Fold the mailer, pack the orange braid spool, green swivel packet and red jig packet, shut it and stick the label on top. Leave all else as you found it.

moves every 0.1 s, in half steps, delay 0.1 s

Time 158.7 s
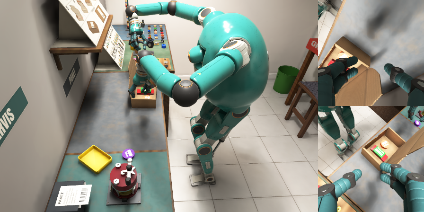C539 R472650581528574439428474436033t500474646i512524646m488525647e526610647 L474668481482595523418498442049t500533645i512468646m488468647e524613405

R459492512474540472500 L414470435515554533500
R458494510474540472500 L417478447514550531500
R458490510473540473500 L424478457511538526500
R460490509473540473500 L434480466509526520500
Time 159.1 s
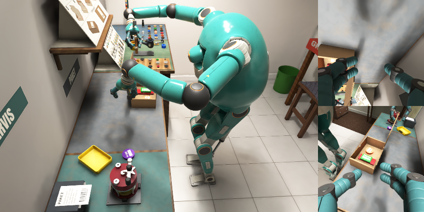C539 R463647583520554419408482465033t500474646i512524646m488525647e525615646 L455663468474587542405483475049t500533645i512468646m488468647e532612399

R460492509474542472500 L445484474506512513500
R462492508475538474500e512540501 L456488480503504507500
R476494504485524485500e509536500 L474492490
R492500501 L490498498501500502500
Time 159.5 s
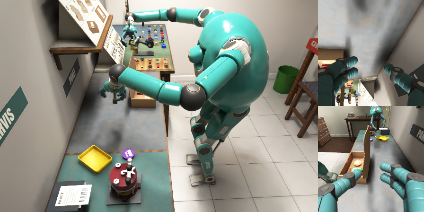C539 R454645584505535406400498494033t500474646i512524646m488525647e527621646 L444659463471583548404477483049t500534645i512468646m488468647e529614401

L500498500
R502500499500500500500
hold
hold
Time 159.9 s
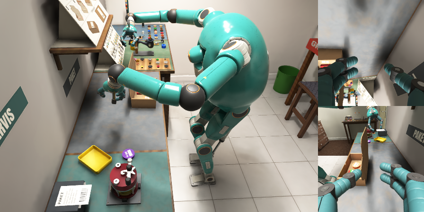C539 R454645584503534406400498496033t500474646i512524646m488525647e527623646 L444659463471582548404476483049t500534645i512468646m488468647e529615401

B496501499
B484503494
B469507489
B456510484
B450512482
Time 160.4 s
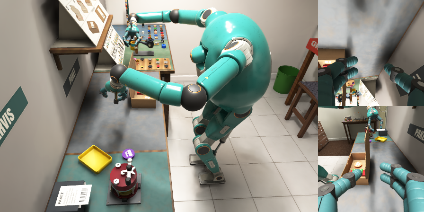C539 R460645586502534406400499497033t500474646i512524646m488525647e536623646 L448660465472583549404477484049t500534645i512468646m488468647e533615401

B451512482
B459510485
B473506490
B489503496
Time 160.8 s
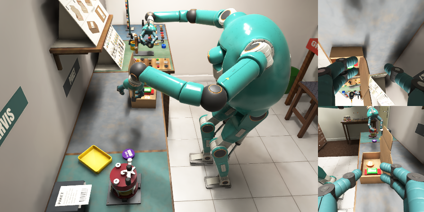C539 R486644588497534406400498503033t500474646i512524646m488525647e563623644 L468659468474582550404476489049t500534645i512468646m488468647e547615400

hold
hold
hold
hold
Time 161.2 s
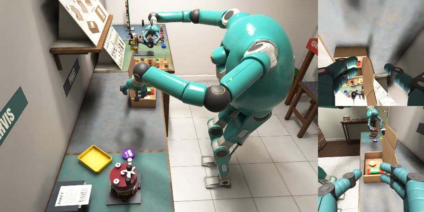C539 R488645588496534406400498503033t500474646i512524646m488525647e567623644 L469660468475583550403477490049t500534645i512468646m488468647e549615400

hold
hold
R498502501
hold
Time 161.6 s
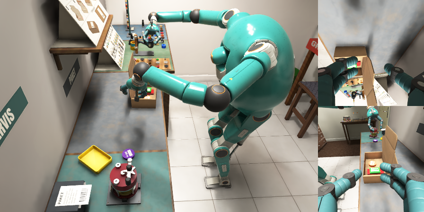C539 R489645588496534406400498503033t500474646i512524646m488525647e567623644 L470659468474582550403476490049t500534645i512468646m488468647e549615400

hold
R476500471e475518478 L493500538t500496500i500504500m500504500
R450502443e450526457 L484500577t500495500i500505500m500505500
R438502431e441516447 L479502595
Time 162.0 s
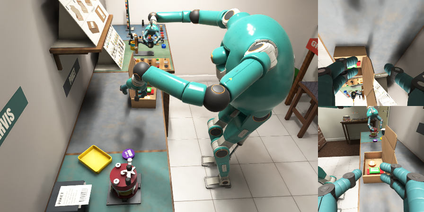C539 R487645586496534406400498503033t500474646i512524646m488525647e565625642 L469659471474582551403476490048t500533645i512468646m488468647e548615401

R439500433 L480500588t500495500i500505500m500505500
R444500433 L489498553t500495499i500504499m500504499
R444500433 Lt500498500i500503500m500502500
R441500432 L502500499t500495499i500504499m500504499
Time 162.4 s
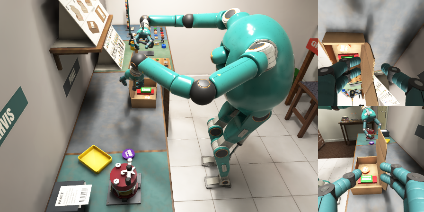C539 R474645571497534406400498503033t500474646i512524646m488525647e551627630 L466659488475583550403476490036t500527645i512474646m488474646e540616412

R445500437 Lt500501500i500499500m500499500
R467502460 Lt500496500i500502500m500503500
L500500500t500502501i500499501m500499501
hold
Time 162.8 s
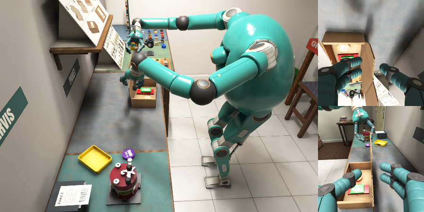C539 R464645559497534406400499503033t500474646i512524646m488525647e541626617 L466659488474583550403476490032t500525645i512475646m488476646e540616411

hold
R499506478 L494514507
R497512455 L489528516
R497516444499500498500 L487536519
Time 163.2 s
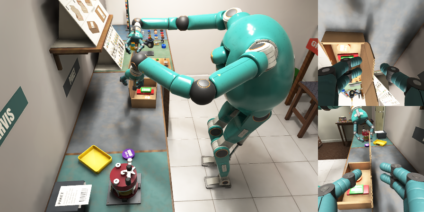C539 R464645557496535406400498503033t500474646i512524646m488525647e541626616 L466660489474582550403476490033t500526646i512475647m488475647e539617412

R499514450 L487534519
R501510469 L487532519
L488530518500500500500
L494520511
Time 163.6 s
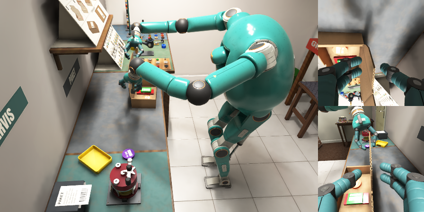C539 R463648547497534406400499503033t500474646i512524646m488525647e540629613 L463667493475582551403476490033t500526646i512475647m488475647e537621417

hold
L499500498500500500500
hold
hold
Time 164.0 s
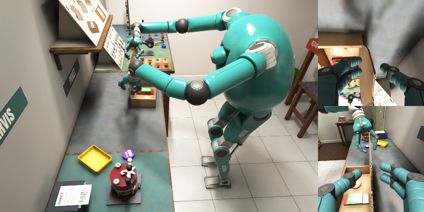C539 R463648547497534406400499503033t500474646i512524646m488525647e540629613 L462670494475583550403477490034t500526646i512475647m488475647e536622418

Rt500504500i500496500m500495500 Lt500496500i500505500m500505500
Rt500505500 Lt500495500
Rt500505500i500495500m500495500 Lt500495500i500505500m500505500
Rt500505500i500495500m500495500 Lt500495500i500506500m500506500
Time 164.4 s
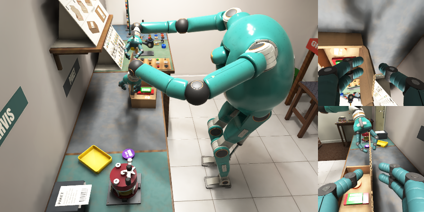C539 R463648547497534406400499503026t500478646i512521646m488521647e540629613 L462670494475583551403477490026t500522646i512479647m488479647e536622418

Rt500505500i500496500m500495500 Lt500495500i500505500m500505500
Rt500505500i500495500m500495500 Lt500495500i500505500m500505500
Rt500505500i500495500m500494500 Lt500495500i500506500m500506500
Rt500505500m500494500 Lt500495500i500506500m500506500
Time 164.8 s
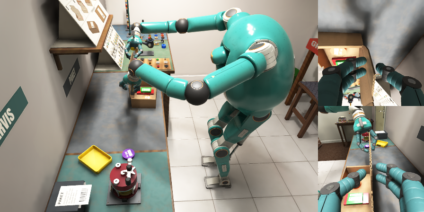C539 R463648547497534406400499503016t500483646i512516646m488516647e540629613 L462670494475583551403477490015t500517646i512484647m488484647e536622418

Rt500505500i500495500m500494500 Lt500495500i500506500m500506500
Rt500505500i500495500m500494500 Lt500495500i500506500m500506500
Rt500505500i500495500m500494500 Lt500495500i500506500m500506500
Rt500505500i500495500m500494500 Lt500495500i500506500m500506500
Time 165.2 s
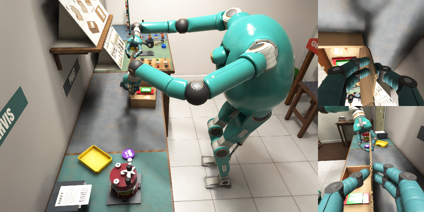C539 R463648547497534406400499503004t500489646i512511647m488509647e540629613 L462670494475583551403477490003t500511646i512490647m488491647e536622418

Rt500505500i500495500m500498500 Lt500496498i500504498m500504498
Rt500500499i500495500m500499499 Lt500487494i500510495m500509495
Rt500506497i500497498m500494497 Lt500479488i500516491m500515491
Rt500514493i500490495m500487494 Lt500478487i500518491m500517491
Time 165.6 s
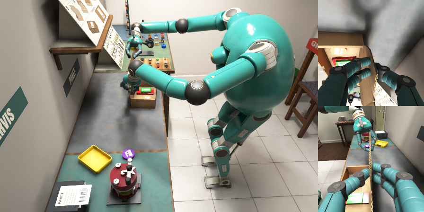C539 R463648547497534406400499503000t500490646i512508647m488508647e540629613 L462670494475583550403477490000t500509646i512493647m488494646e536622418

Rt500523487i500485492m500482491 Lt500477487i500518491
Rt500524487i500484492m500481491
R500500500500500504500e504496509
R506500499502500528500t500522488
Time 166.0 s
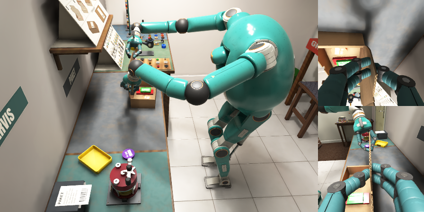C539 R463648547497534406400499503000t500493645i512507646m488507647e540629613 L462670494475583551403477490000t500509645i512493646m488494646e536622418

R515502500501500552500i500484492 L500498500
R522504501503498565500
R522506499502498567500
R519508498502498567500i500482491
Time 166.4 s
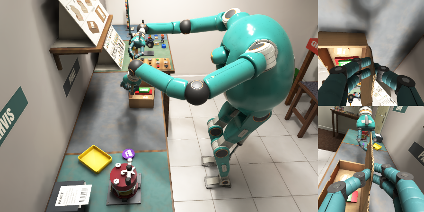C539 R466648547484532407408462503000t500493645i512509647m488505646e547634622 L462670495475583551403477490000t500508645i512493646m488494646e536622418

R517512499503498566500e544542524
R514514498503498566500i500479490m500485492e542544516
R514516498503498566500
R514520496501498565500 Lt500480488m500519491
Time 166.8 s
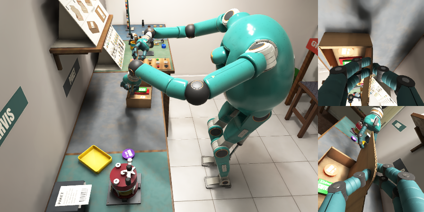C539 R469650547470522407437422502000t500493645i512511647m488504646e557643627 L462670494475583551403477490000t500507645i512494646m488493646e536622418

R509520496502498567500
R507524497503498566500
R505524496503498566500
R502524495503498566500
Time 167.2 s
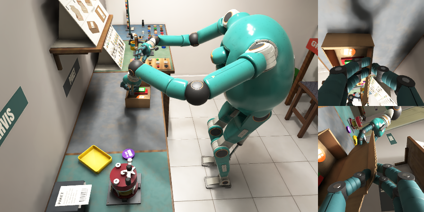C539 R471653547463506407481402501000t500493645i512511647m488504646e565656624 L462670494475583550403477490000t500507644i512493646m488493647e536622418

R502526495503498566500t500521488i500477489m500486493e514546452
R499526494503498566500e504538450
R496526495503498566500e494530443
R493524494503498566500e483518442
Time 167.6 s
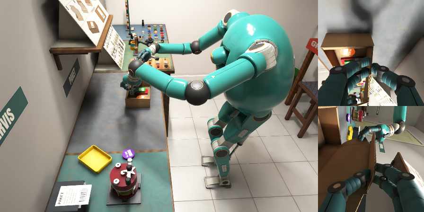C539 R471658548464489407530405499000t500493645i512510647m488504646e567666614 L462670494475583550403477490000t500507644i512493646m488493647e536622418

R490518493502498563500e474506448
R495514494503500540500e481500467
R499506494502500510500
R505492496500500470500
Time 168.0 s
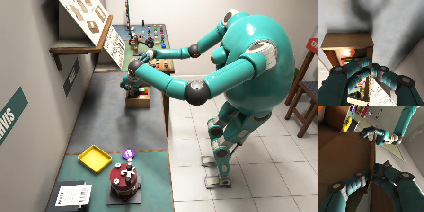C539 R470660548470479407562421498000t500493645i512510647m488504647e564669605 L462670494475583550403477490000t500507644i512493647m488493646e536622418

R507486497497500435500
R507480497497502420500e518480564
R505476496496502418500e505462570
R501476497496502418500
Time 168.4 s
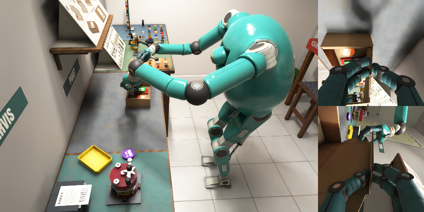C539 R471657547463493407520402499000t500493645i512508646m488505647e567667613 L462670494475583551403477490000t500507644i512493647m488493646e536622418

R497476497496502418500i500481490m500483492
R493476499496502418500
R491480500496502423500
R493488499498500451500
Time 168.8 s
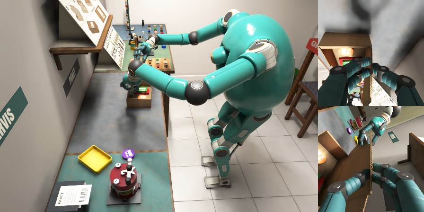C539 R471652547465513407461408501000t500493645i512508646m488506647e564654625 L462670494475583551403477490000t500508644i512493647m488494646e536622418

R497496499500500480500
hold
hold
Rt500516491i500486493m500487493
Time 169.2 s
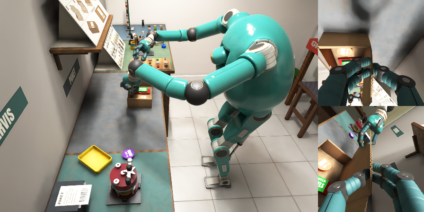C539 R470651547467518407447415502000t500493645i512507646m488506647e560649627 L462670494475583551403477490000t500508644i512493647m488494646e536622418

Rt500506497i500495498m500495498
Rt500499500i500501500m500501500
Rt500498500i500502500m500502500
Rt500497500i500503500m500503500
Rt500496500i500504500m500504500
Rt500487500i500513500m500515499
Rt500487500i500513500m500515499
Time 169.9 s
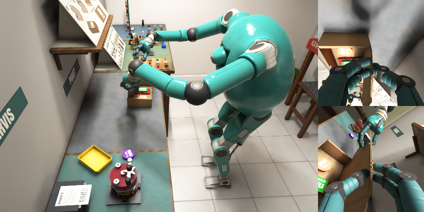C539 R470652547468518407447415502006t500488645i512512646m488510647e560649627 L462670495475583551403477490000t500508644i512493647m488494646e536622418

Ri500509501m500511500
Rm500505500
Ri500501500
hold
R501498506e501494506
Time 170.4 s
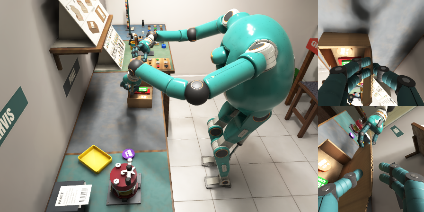C539 R470651547468518407447415502029t500476645i512522647m488523647e560649627 L462670495475583551403477490000t500508644i512493647m488494646e536622418

R510494528e513490520
R519488548501498502500e524490529
R515490553508490512500e512488521
R502496548516480526500 Lt500480489i500519490
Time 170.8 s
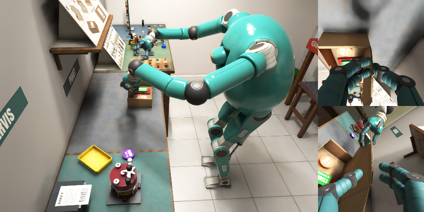C539 R473650554468519407449414500030t500476645i512522646m488523646e563647630 L462670494475583551403477490000t500508644i512493647m488494646e536622418

R490498542526470539500
R486498537533462549500
R483502536535460554500
R484504533535460554500
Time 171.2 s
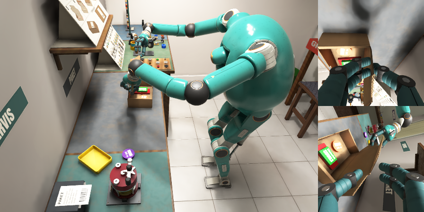C539 R471650563482530406481405474030t500476645i512522646m488523646e557642629 L462670494475583551403477490000t500508645i512493647m488494646e536622418

R484502529537458554500
R486502524537458554500
R488504518537460554500
R492506512537460554500e481464493
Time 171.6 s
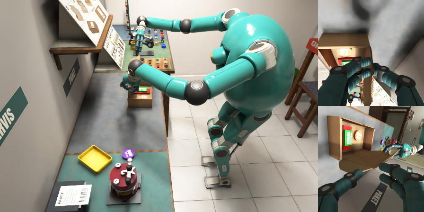C539 R468651569493549413530418451030t500476645i512523646m488523646e548633623 L462670494475583551403477490000t500508645i512493647m488494646e536622418

R496504506536460556500e492470501
R498504501536458556500
R501506497535458554500
R502510495535460554500
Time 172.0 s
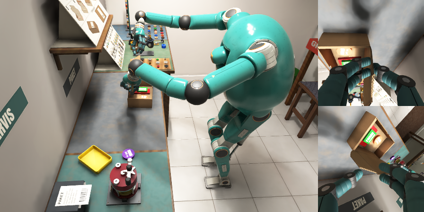C539 R468653570492569428573454449030t500476645i512523646m488523646e546627623 L462670494475583551403477490000t500508645i512493647m488494646e536622419

R502512495535460554500
R503512492535460554500
R505512487535460554500
R504512485534462551500
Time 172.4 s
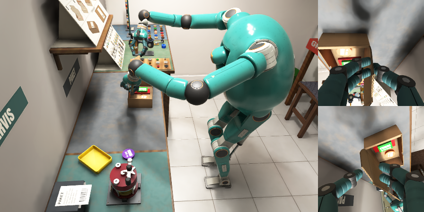C539 R468656569480580444595501468030t500476645i512523646m488523646e548627626 L462670494475583551403477490000t500508645i512493647m488494646e536622419

R504506489520476530500
R501502497507492510500
R500502500
hold
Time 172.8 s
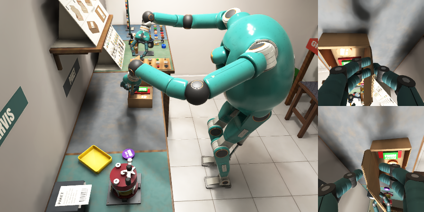C539 R468657567472583451596523484030t500476645i512523646m488523646e551627629 L462670494475583551403477490000t500508645i512493647m488494646e536622419

R499502498500500500500
R491514491501498506500
R483526481500498511500
R479534477499498513500
R477534478499496513500
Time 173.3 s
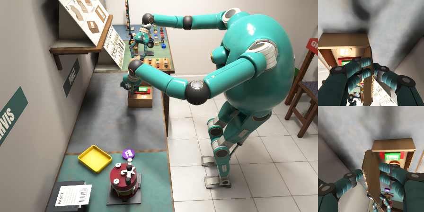C539 R466660565469582451595527485030t500476645i512523646m488523646e550630628 L462670494475583551403477490000t500508645i512493647m488494646e536622419

R478534479499496513500
R480530480499498513500e498516490
R487518486500498509500
R496506495
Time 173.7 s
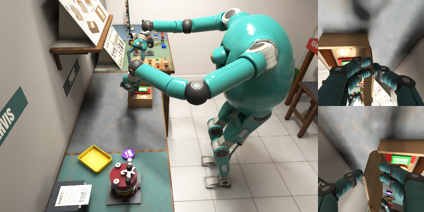C539 R461667561462578450592536486030t500476645i512523646m488523646e550634625 L462670494475583551403477490000t500508645i512493647m488494646e536622419

hold
hold
Rt500504500i500497500m500496500
Rt500505500i500496500m500495500 Lt500481490m500517492
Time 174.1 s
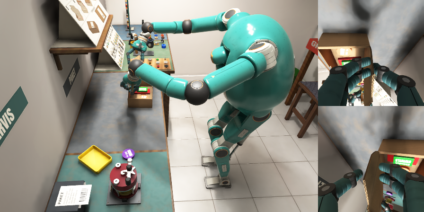C539 R461668560461577450592537487030t500476645i512522646m488523646e550634624 L462670494475583551403477490000t500508645i512493647m488494646e536622418

Ri500496500
Rt500505500i500496500m500495500
Rt500505500i500496500m500495500 Li500518491m500516492
Rt500505500i500496500m500495500
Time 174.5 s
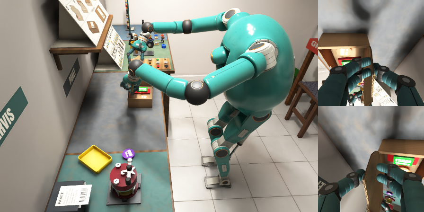C539 R461668560461577450592537487019t500482645i512518646m488517647e550634625 L462670494475583551403477490000t500508645i512493647m488494646e536622418

Rt500505500i500496500m500495500
Rt500505500i500496500m500495500
Rt500505500i500496500m500495500
Rt500505500i500496500m500495500
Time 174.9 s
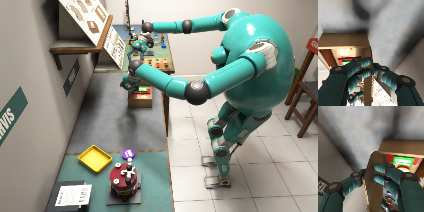C539 R461668560461577450592537487008t500488645i512513646m488512647e550634625 L462670494475583551403477490000t500508645i512493647m488494646e536622418

Rt500505500i500496500m500495500
Rt500501500i500496500m500495500
Rt500499500i500496500m500500499
Ri500495500m500500499
Ri500498500
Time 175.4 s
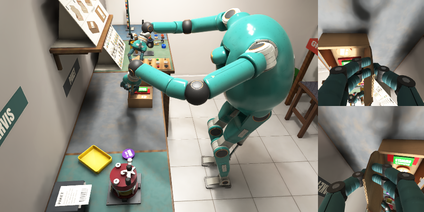C539 R461668560461577450592537487002t500490646i512509647m488508647e550634625 L462670494475583551403477490000t500508645i512493647m488494646e536622418

Rt500510496i500495498m500492498
Rt500518492i500490495m500486495
Rt500523488i500485492m500483492
R500500500499504498500t500521488 L500500500500496500500
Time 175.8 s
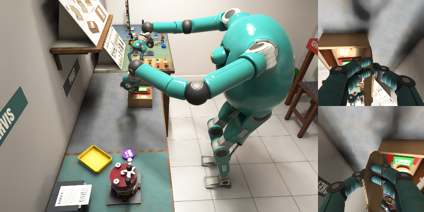C539 R461668560461577450592537487000t500491646i512508647m488507646e550634625 L462670494475583551403477490000t500508645i512493647m488494646e536622418

R504500498496520491500i500485492m500484492 L503500501503480497500
R506498495493536484500 L505500502506460493500
R510498493490542478500 L509502505507452492500
R512498492488544477500 L511502506509450491500
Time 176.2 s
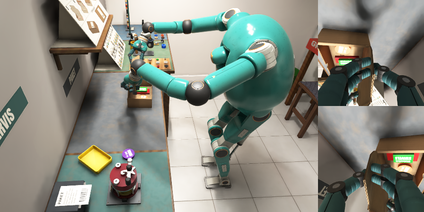C539 R461668560460579453591530473000t500492645i512507646m488507646e550634625 L462670495470582548405480475000t500508645i512494646m488494646e537622417

R514500492487546480500 L514502507511450491500t500481490i500516491e506496489
R517502488484546483500 L516504511515452493500
R520504487480546489500i500487494m500482492 L519506513518452496500
R524504485476544495500 L524508515522454495500i500515492
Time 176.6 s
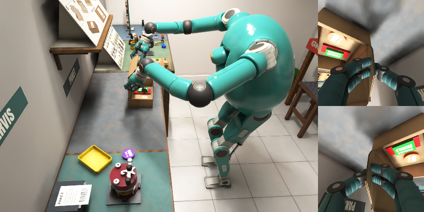C539 R464668559458581459581513442000t500492645i512506646m488507646e550635625 L465670496458581541420488442000t500509645i512495646m488494647e539622414

R524504480475544498500 L523508518524454496500
R520506480475546498500 L520508520524454496500
R512502477473544494500 L513508520525458493500
R505500478470540492500 L505504520529460491500
